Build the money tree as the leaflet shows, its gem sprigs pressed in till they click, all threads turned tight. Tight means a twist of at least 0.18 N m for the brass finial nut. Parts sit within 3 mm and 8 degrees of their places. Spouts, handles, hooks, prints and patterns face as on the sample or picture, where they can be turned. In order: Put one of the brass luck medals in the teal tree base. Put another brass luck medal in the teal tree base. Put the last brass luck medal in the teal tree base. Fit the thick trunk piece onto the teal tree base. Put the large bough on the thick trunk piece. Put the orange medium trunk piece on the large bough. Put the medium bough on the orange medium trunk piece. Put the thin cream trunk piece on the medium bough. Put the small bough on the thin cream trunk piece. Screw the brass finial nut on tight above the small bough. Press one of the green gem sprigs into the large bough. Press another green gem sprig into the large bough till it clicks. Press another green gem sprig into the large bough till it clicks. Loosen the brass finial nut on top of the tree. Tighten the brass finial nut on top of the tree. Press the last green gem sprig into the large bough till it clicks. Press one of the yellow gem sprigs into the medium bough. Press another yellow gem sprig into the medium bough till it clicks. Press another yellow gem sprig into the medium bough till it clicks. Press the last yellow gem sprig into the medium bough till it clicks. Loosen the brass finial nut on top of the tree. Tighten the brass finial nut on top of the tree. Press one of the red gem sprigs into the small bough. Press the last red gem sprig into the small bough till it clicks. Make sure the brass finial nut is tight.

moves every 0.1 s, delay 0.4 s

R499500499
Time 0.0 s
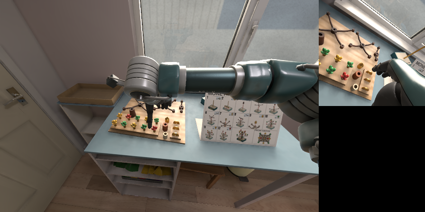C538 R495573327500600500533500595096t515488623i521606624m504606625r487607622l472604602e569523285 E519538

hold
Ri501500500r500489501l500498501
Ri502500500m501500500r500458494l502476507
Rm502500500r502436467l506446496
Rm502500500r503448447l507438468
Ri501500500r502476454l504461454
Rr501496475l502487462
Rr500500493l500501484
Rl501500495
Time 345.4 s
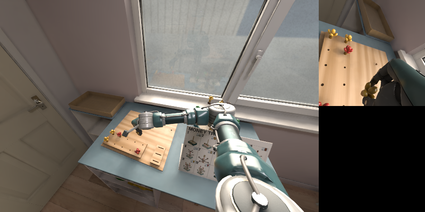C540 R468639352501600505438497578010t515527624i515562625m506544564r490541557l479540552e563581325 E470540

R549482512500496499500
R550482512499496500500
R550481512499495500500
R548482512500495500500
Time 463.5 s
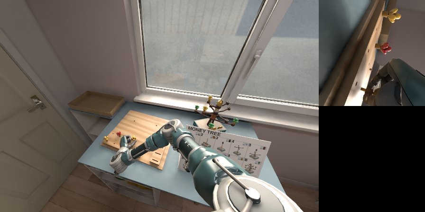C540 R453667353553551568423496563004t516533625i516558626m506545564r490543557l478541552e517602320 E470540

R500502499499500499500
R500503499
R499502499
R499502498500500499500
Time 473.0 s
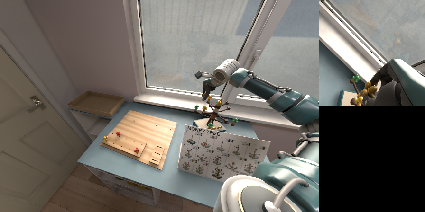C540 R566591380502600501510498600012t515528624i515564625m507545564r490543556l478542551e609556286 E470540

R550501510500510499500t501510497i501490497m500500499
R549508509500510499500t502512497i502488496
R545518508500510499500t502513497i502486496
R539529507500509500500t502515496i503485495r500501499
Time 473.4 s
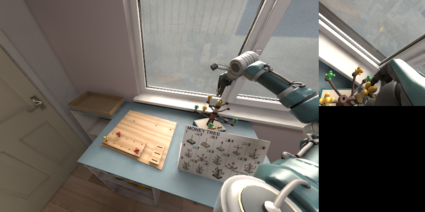C540 R588586385502600500526499597012t515528624i515564625m507545564r490543556l478542551e609555284 E470540

R529539505501509500500t501516495i502485495
R518543502501508499500
R508537499501506499500
R502527498500504499500
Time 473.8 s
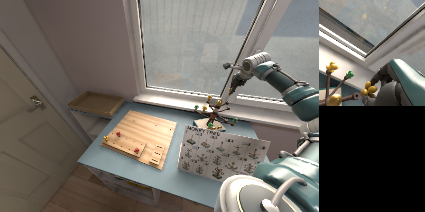C540 R612589390502600499542500591011t516528624i515564625m507545563r490543556l478542551e608556286 E470540

R500514498
Rt501510498i502490497
R499499498501500500500t500505499i501494499
hold
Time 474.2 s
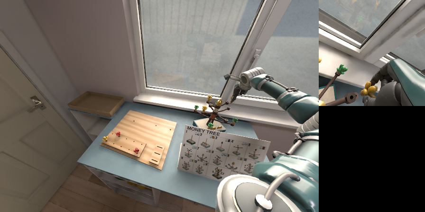C540 R622607392502600499552500585010t516529624i515564625m507545563r490543556l478542551e608556287 E470540

Rm500500501
Ri501493498
hold
hold
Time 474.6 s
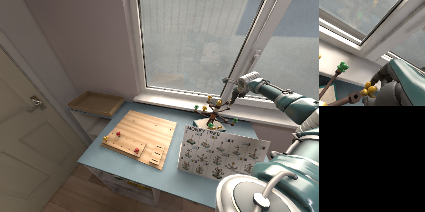C540 R622611392502600499554500584011t516529624i515564625m507545563r490543556l478542551e608556288 E470540

R498499498r500499501
hold
hold
hold
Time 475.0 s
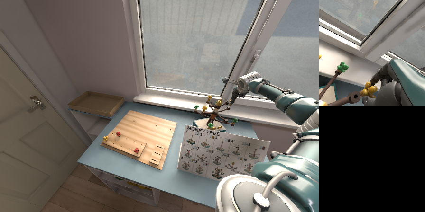C540 R622611392502600499554499584011t515528624i515564625m507545563r490543556l478542551e608556288 E470540

R500501497
R501503496500501500500
R501503497
R500502498
R499501498
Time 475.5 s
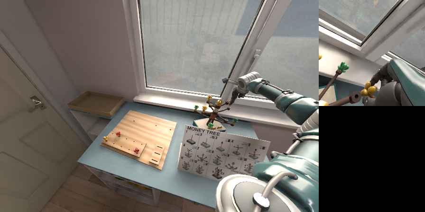C540 R622611392502600499553499584011t515528624i515564625m507545563r490542557l478542551e608556288 E470540

hold
hold
R499499499
R498500499
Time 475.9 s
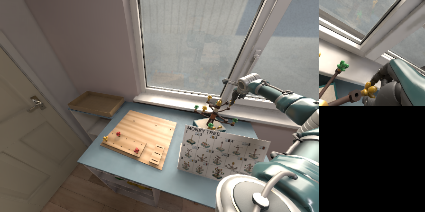C540 R622612392502600499554500584011t515528624i515564625m507545563r490542557l478542551e608556288 E470540

R498502499
R499503498
hold
hold
R499499498
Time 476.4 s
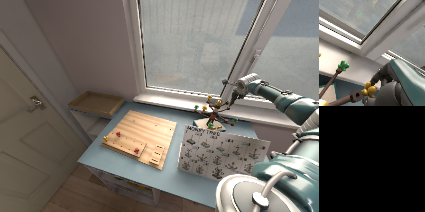C540 R622613392502600499554500584011t515528624i515564625m507545563r490542557l478542551e608556288 E470540

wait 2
R499501498
R499503498
R499503498
R499503498
hold
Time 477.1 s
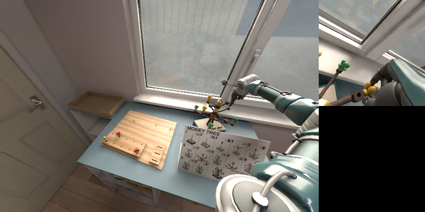C540 R622614392502600499554500584011t515528624i515564625m507545563r490542557l478542551e608556288 E470540

hold
hold
Rt500503499i500497499
Rt500499500i500499500
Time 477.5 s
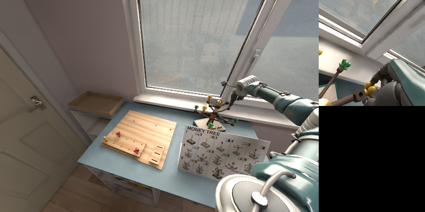C540 R622616392502600499554500584011t515528624i515564625m507545563r490542557l478542551e607556288 E470540

Ri500501500
Rt500498500i500502500
Rt500498500i500502500
Rt500497500i500503500
Rt500496500i500505500m500499504r500499502l500500502
Rt500497500m500500506r500497504l500499503
Rm500500506r500498506l501498506
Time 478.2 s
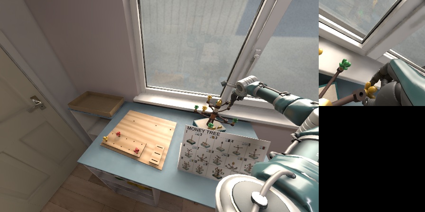C540 R622616392502600499554500584014t515526624i515565625m507545563r490542557l478542551e607557288 E470540

Rm500500506r500500504
R499498498m500499505r500499503l500500503
Rm500500502r500500502l500500502
R499496498m500500502r500500502l500500502
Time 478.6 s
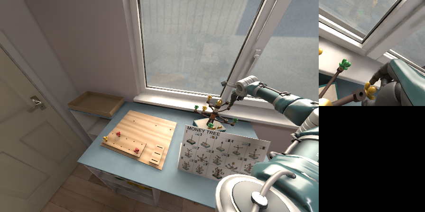C540 R622616392502600499554500584020t515522624i515570625m507544567r490541559l478541553e607557288 E470540

R499494498r500500502
R499492498500500501500r500500502
R499491498
R499491498501500501500l500499501
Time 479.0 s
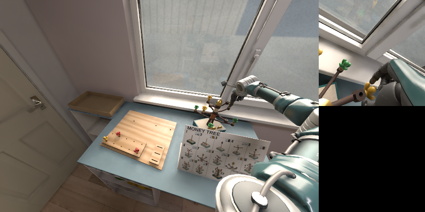C540 R622615392502600499554500584020t515522624i515571625m507543573r490540563l478540557e607557288 E470540

R499493498
R499495497
hold
hold
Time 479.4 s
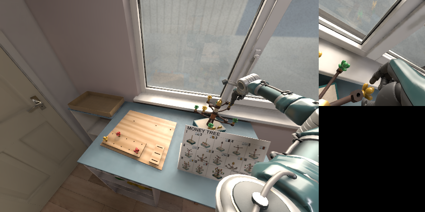C540 R622613392501600499554500584021t515522624i515571625m507544574r490540566l479540559e608556288 E470540

hold
R499501499500499500500t500505500i500495500
R499503499500498500500t500511500i500490500
R499504499500498500500t501510498i501490498m500500499r500500499l500501499
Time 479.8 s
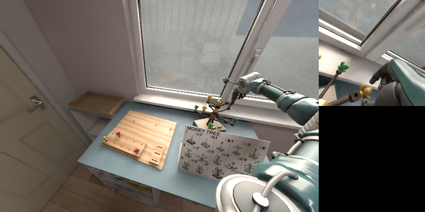C540 R622611392501600500554500584021t515522624i515571625m507544574r490540566l479539560e608556287 E470540

R499504499500498500500t500501500i500499500m499500500r499500500l501500500
R499505498t500502500i500498500
R499505498t500509498i501490498m500500499r500500499l500500499
R499505498t503527489i505472488m500500497r500500497l500500498
R498505498t504534484i506467483l501500497
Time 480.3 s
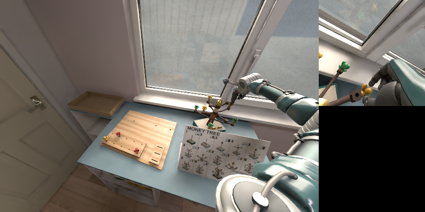C540 R622612392501600500552500585008t515530624i515563625m507544574r490540566l478539560e608556287 E470540

R498507498t504531486m500500497r500500497l501501497
R498508498t504529487i506470485m500500497r500500497
R498509499t503525490i505473488m500500497l501500498
Rt503521492i504477490m500500497r500500497l500500498
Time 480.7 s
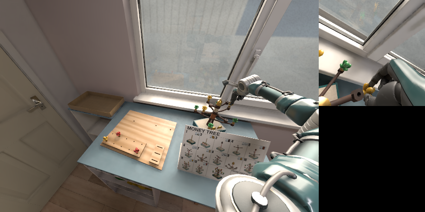C540 R622614392501600500551500586004t515533623i515561625m506544573r490540565l479539559e608556288 E470540

Rt502517494i503480493m500500497l500500498
Rt502514495i503483494m500500497r500501497l500500498
Rt502515495m500500497l500501498
R499510499t503519493i504479491m500500497r500501498l500501498
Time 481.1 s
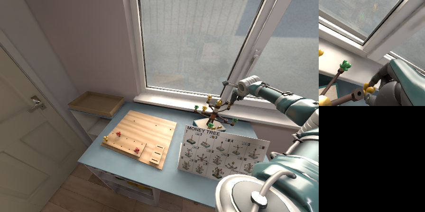C540 R622615393501600501552499586003t515534623i516561625m506544569r490540561l479540556e608556288 E470540

R499511500t503522492i504476490m500501498
R498513500t503523491i504475489m500501498r500501499l500501499
R497515500t503525489i503473487l500501499
R497515500t503525489r500501499
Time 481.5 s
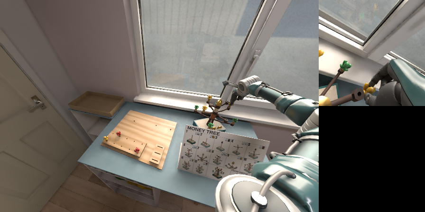C540 R622614393500600501552499586003t515534623i516561625m506544565r490540558l479540553e608556289 E470540

R498515500r499501499
R498515499r499501499
hold
hold
